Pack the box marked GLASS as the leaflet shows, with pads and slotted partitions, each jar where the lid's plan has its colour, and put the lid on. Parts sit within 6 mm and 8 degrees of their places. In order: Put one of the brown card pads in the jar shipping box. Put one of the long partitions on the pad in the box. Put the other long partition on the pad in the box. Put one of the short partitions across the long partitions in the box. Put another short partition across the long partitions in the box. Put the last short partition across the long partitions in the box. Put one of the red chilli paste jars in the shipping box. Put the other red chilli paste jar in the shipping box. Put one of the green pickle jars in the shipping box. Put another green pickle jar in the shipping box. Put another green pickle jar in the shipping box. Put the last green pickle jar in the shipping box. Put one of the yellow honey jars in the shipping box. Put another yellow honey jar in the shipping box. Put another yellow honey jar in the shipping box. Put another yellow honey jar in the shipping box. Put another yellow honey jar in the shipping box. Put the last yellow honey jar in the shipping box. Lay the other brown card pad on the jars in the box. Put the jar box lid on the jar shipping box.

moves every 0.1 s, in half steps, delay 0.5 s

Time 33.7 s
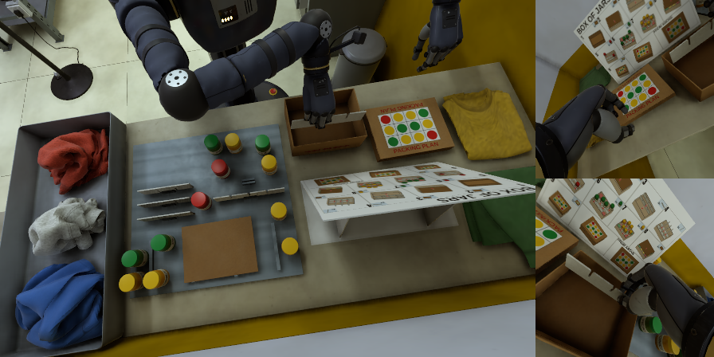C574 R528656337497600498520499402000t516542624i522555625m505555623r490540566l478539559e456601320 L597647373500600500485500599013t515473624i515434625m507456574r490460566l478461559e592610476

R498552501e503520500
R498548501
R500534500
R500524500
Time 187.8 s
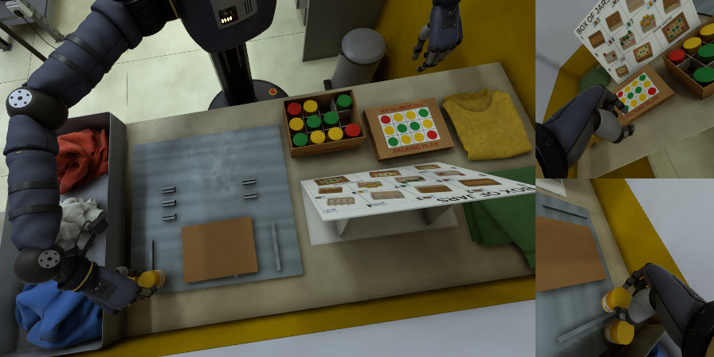C574 R417654232503600498580496441023t515519624i515571625m507543565r491541557l479540553e374605321 L597647373500600500485500599013t515473624i515434625m507456574r490460566l478461559e592610476

R574498577502496499500r500502499l500501500
R574498577500496500500e493490507
R574498577500496500500e500486503
R574498577502496499500e504486499
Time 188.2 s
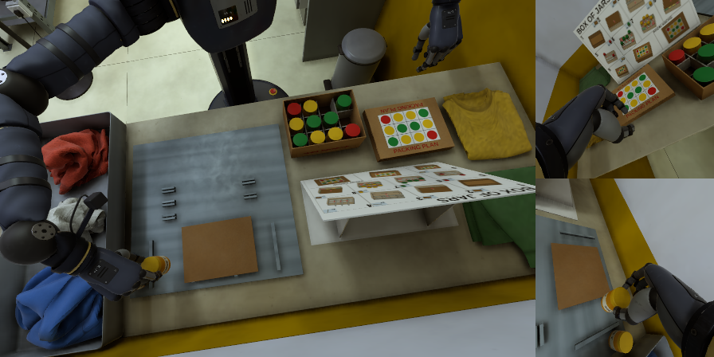C574 R431645246502600498582497443024t515519624i515571625m507545563r490542556l478541551e367600326 L597647373500600500485500599013t515473624i515434625m507456574r490460566l478461559e592610476

R574498577502496499500
R574500577500496500500
R576498576500496500500
R573498575502496499500
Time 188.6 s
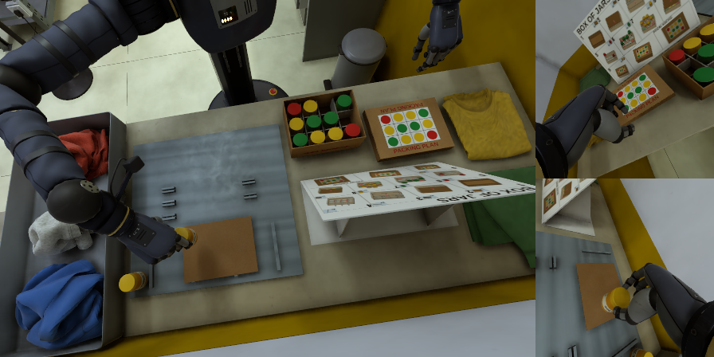C574 R445645261502600498584497445024t515519624i515571625m507545563r490543556l478542551e365598328 L597647373500600500485500599013t515473624i515434625m507456574r490460566l478461559e592610476

R573500575502496499500e533480481
R574500577500496500500e544472479
R574498577500496500500e550474477
R574498577502496499500e557476477
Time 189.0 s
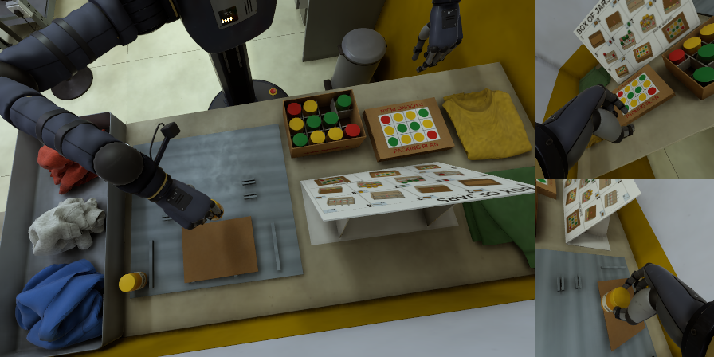C574 R461645277503600498585497447024t515519624i515571625m507545563r490543556l478542551e369596326 L597647373500600500485500599013t515473624i515434625m507456574r490460566l478461559e592610476

R574498577502496499500e564474476
R574498577500496500500e573474478
R574500577500496500500e579474480
R574500577500496500500e583476482
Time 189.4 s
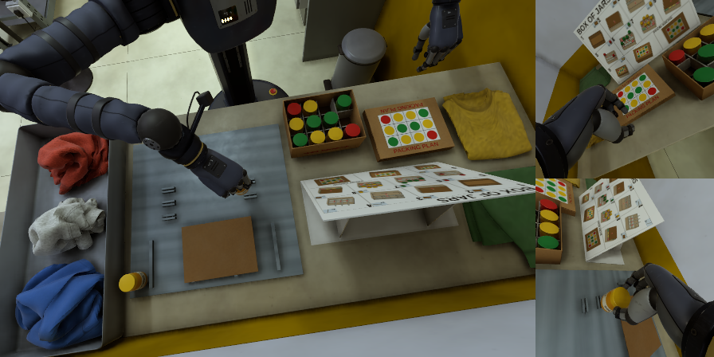C574 R478645294503600498587497450024t515519624i515571625m507545563r490543556l478542551e378591321 L597647373500600500485500599013t515473624i515434625m507456574r490460566l478461559e592610476

R573498575502496499500e587478487
R572498577502496499500e593482493
R573498578500496500500e596482498
R574498577499496498500e602482506
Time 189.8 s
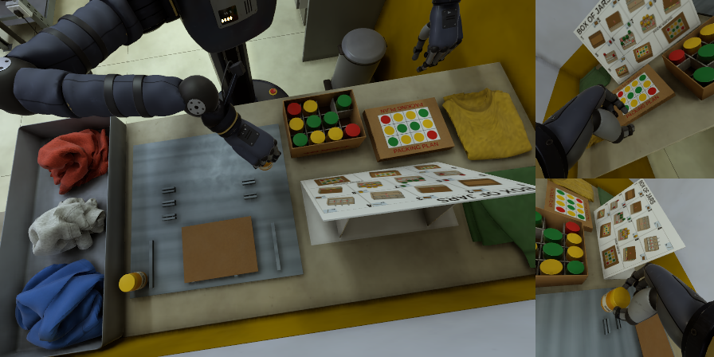C574 R494645311503600498588497453024t515519624i515571625m507545563r490543556l478542551e393585317 L597647373500600500485500599013t515473624i515434625m507456574r490460566l478461559e592610476

R574498577499496498500e601484511
R573498575500496500500e600488517
R573498575502496499500e598492524
R568500572502496499500e587494526
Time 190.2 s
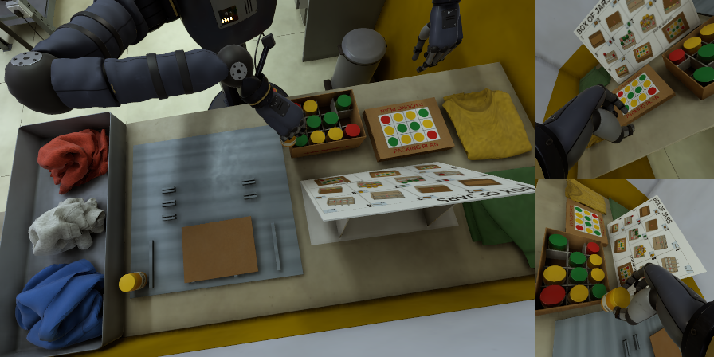C574 R510644328503600499589497455024t515519624i515571625m507545563r490543556l478542551e414580315 L597647373500600500485500599013t515473624i515434625m507456574r490460566l478461559e592610476

R560500563
R540510543499498498500
R521518522
R506514505
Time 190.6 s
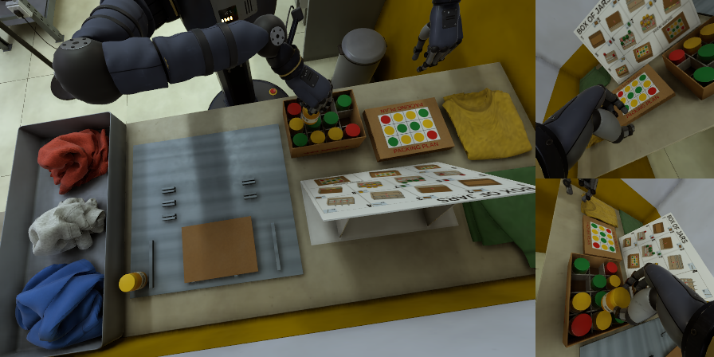C574 R529644346503600499591497458024t515519624i515571625m507545563r490543556l478542551e436577318 L597647373500600500485500599013t515473624i515434625m507456574r490460566l478461559e592610476

R500504500
hold
hold
hold
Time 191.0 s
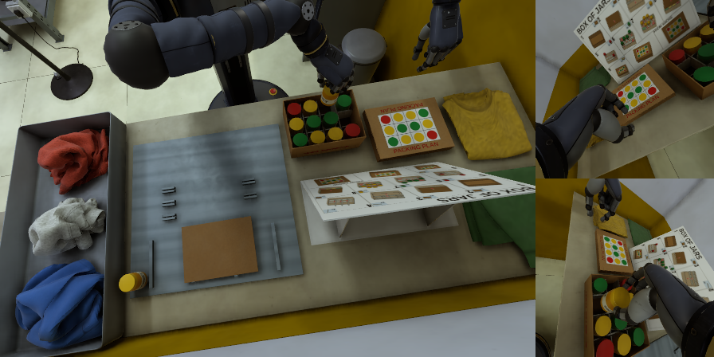C574 R538647356503600499591497460024t515519624i515571625m507545563r490543556l478542551e449578323 L597647373500600500485500599013t515473624i515434625m507456574r490460566l478461559e592610476

hold
hold
R496516501501500502500
R492536503500498503500
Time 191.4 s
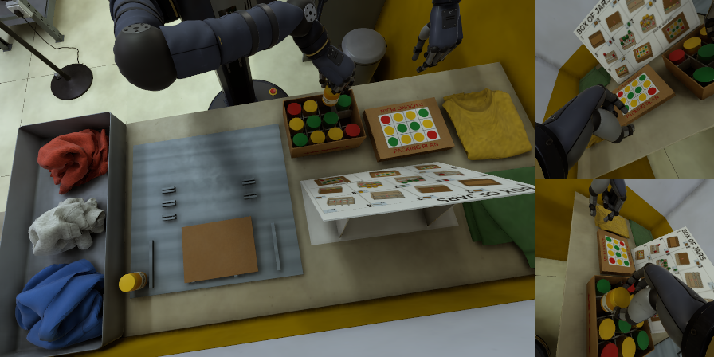C574 R538647356504600499591496460024t515519624i515571625m507545563r490543556l478542551e449579322 L597647373500600500485500599013t515473624i515434625m507456574r490460566l478461559e592610476

R495552503
R498558501500500500500e515528497
R498554501
R498544501
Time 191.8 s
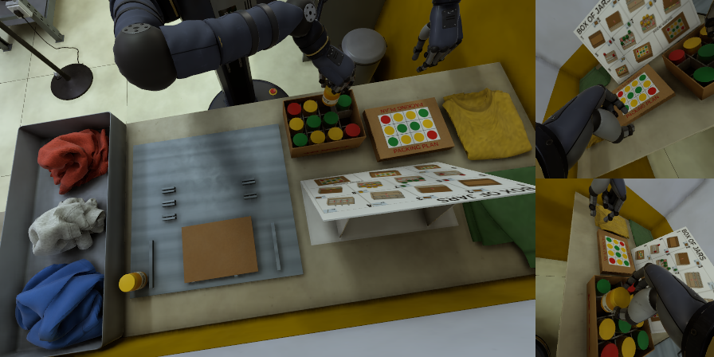C574 R538648356504600499591496460024t515519624i515571625m507545563r490543556l478542551e449580322 L597647373500600500485500599013t515473624i515434625m507456574r490460566l478461559e592610476

R500536500
R500528500
R498516501
hold
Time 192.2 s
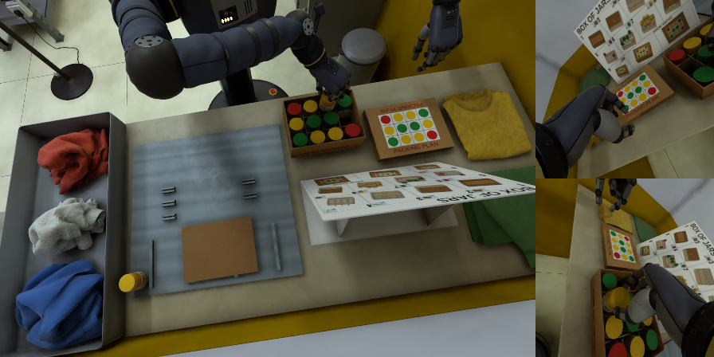C574 R537660357502600499592497460024t515519624i515571625m507545563r490543556l478542551e452586321 L597647373500600500485500599013t515473624i515434625m507456574r490460566l478461559e592610476

hold
hold
hold
R500502500t500507499i501493499
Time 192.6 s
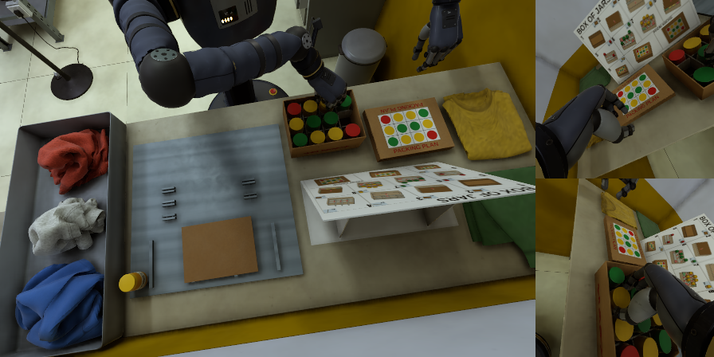C574 R537667357502600499592497460024t515519624i515571625m507545563r490543556l478542551e453590320 L597647373500600500485500599013t515473624i515434625m507456574r490460566l478461559e592610476

R500504500t501500500i500499500
Rt500498500i500502500
R500498500t500497500i500503500
R500478500t500497500i500504500
R495458496t500493500i500508500m500499503r500499502l500499501e488468504
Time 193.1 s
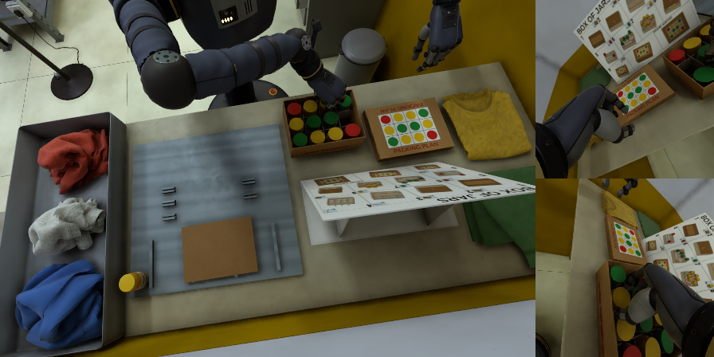C574 R537667357503600499592497460024t515519624i515571625m507545563r490543556l478542551e453590320 L597647373500600500485500599013t515473624i515434625m507456574r490460566l478461559e592610476

R478454479500504500500t500490500i500512500m500499506r500496504l501498505e464462494
R457464460500506500500t500492500m500500507r500499505l500499503e442472485
R435480440500508500500m500500506r500499503l501498506e421484475
R425494428500508500500t500499500m500500506r500501505e406494471
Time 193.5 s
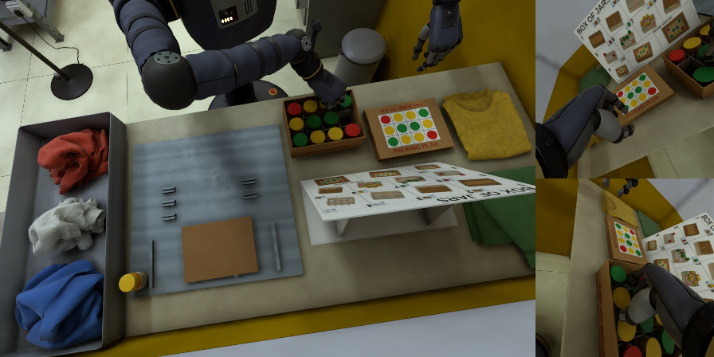C574 R537666357502600499592497460029t515516624i515575626m507545563r490543556l478542551e453590321 L597647373500600500485500599013t515473624i515434625m507456574r490460566l478461559e592610476

R419500425501508502500e402500476
R421502426501508502500l500500502e398502481
R421502426500508500500r500500502e397504490
R421502426500508500500
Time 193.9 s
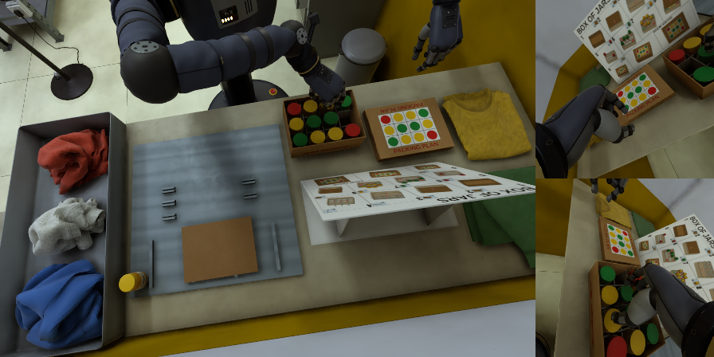C574 R531658351503600498590497457043t515507625i515586626m507544569r490541560l478540555e441583318 L597647373500600500485500599013t515473624i515434625m507456574r490460566l478461559e592610476

R421500426498508501500r500499501
R421500426498508501500r500499501
R421502426500508500500e404508517
R419502425501508502500
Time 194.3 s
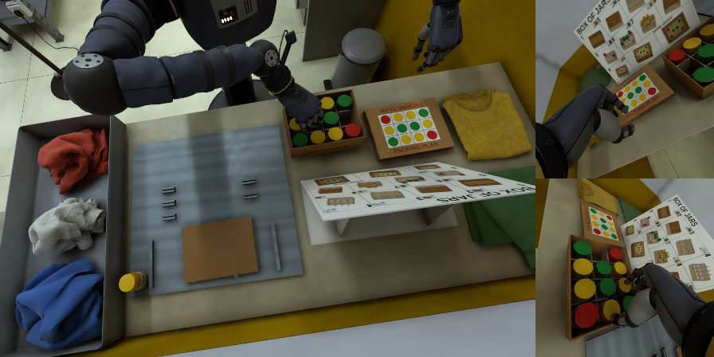C574 R512658333503600499587497451043t515507625i515586626m507544574r490541564l478539559e419584313 L597647373500600500485500599013t515473624i515434625m507456574r490460566l478461559e592610476

R419500425501510502500
R421502426500510500500
R421502426498508501500e424518532
R419502425498508501500
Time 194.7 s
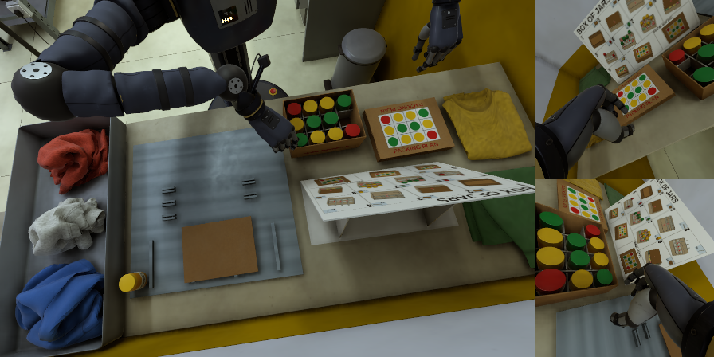C574 R496658318503600498584497446043t515507625i515586626m507544574r490540566l478539559e396586315 L597647373500600500485500599013t515473624i515434625m507456574r490460566l478461559e592610476

R422500425500508500500e436534531
R421500426500508500500
R419502425498508501500
R421502426498508501500
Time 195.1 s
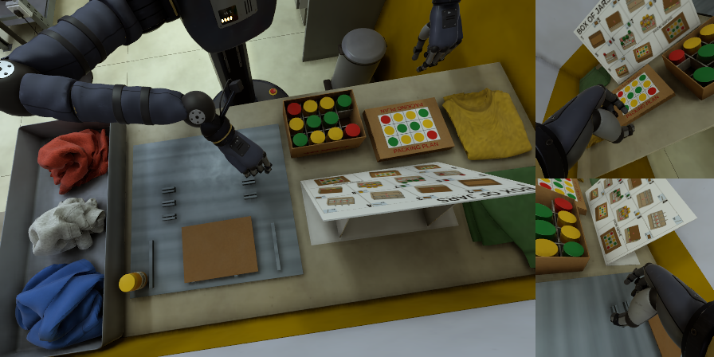C574 R479659302502600499581497441043t515507625i515586626m507544574r490540566l478539559e378591322 L597647373500600500485500599013t515473624i515434625m507456574r490460566l478461559e592610476

R421500426501508502500
R421500426500508500500
R421502426500508500500
R421502426498510501500e490504510
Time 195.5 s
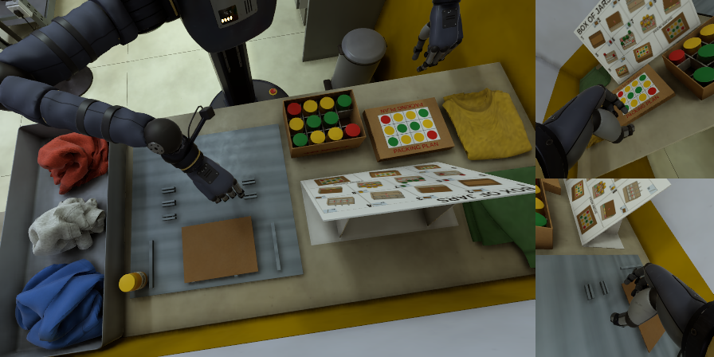C574 R461659286502600498577497436043t515507625i515586626m507544574r490540566l478539559e365597328 L597647373500600500485500599013t515473624i515434625m507456574r490460566l478461559e592610476

R421500426498510501500
R421500426498508501500
R421502426500508500500
R419502425500508500500
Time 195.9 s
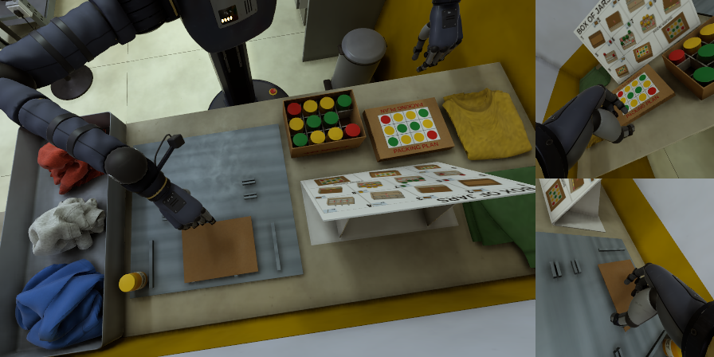C574 R444659270502600498573497432043t515507625i515586626m507544574r490540566l478539559e359601333 L597647373500600500485500599013t515473624i515434625m507456574r490460566l478461559e592610476

R419500425498508501500
R423500427498508501500e524498478
R429500431498508501500e530496474
R434502439498508501500
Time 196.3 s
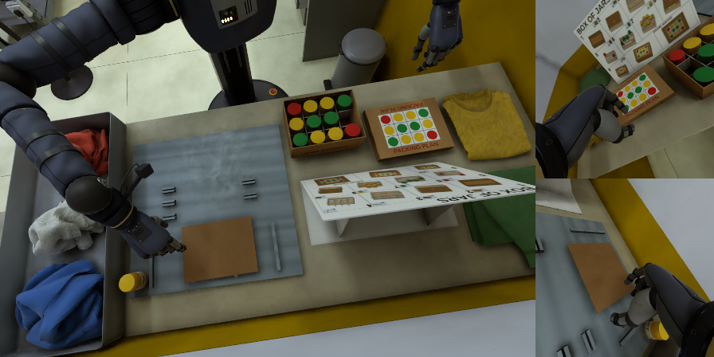C574 R426660254502600498568497427043t515507625i515586626m507544574r490540566l478539559e359602333 L597647373500600500485500599013t515473624i515434625m507456574r490460566l478461559e592610476

R450502454
R465500468500504500500
R482500486
R495500496
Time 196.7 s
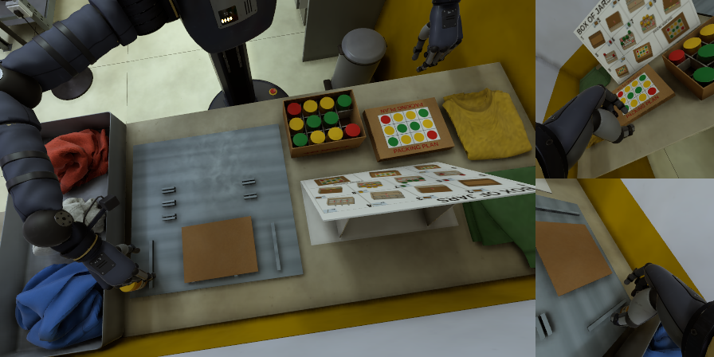C574 R409660238502600498564497423043t515507625i515586626m507544574r490540566l478539559e364602328 L597647373500600500485500599013t515473624i515434625m507456574r490460566l478461559e592610476

hold
hold
hold
R500514500t500507500i500492500
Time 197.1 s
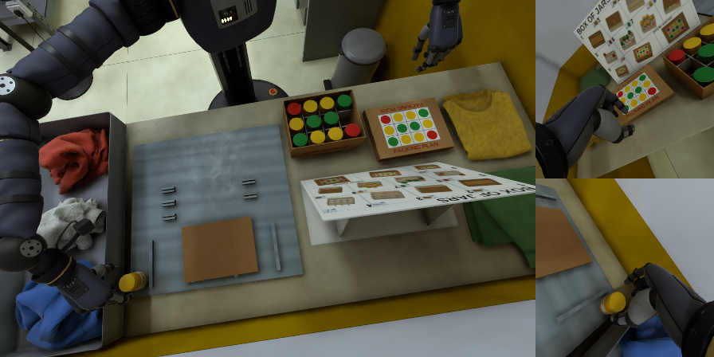C574 R399660229502600498561497421043t515507625i515586626m507544574r490540566l478539559e369604325 L597647373500600500485500599013t515473624i515434625m507456574r490460566l478461559e592610476

R500530500t500511500i500488500
R500534500t500511500i500489500
R500528500t500510500i500489500
R500516500t500509500i500495500
Rt500498500i500499500
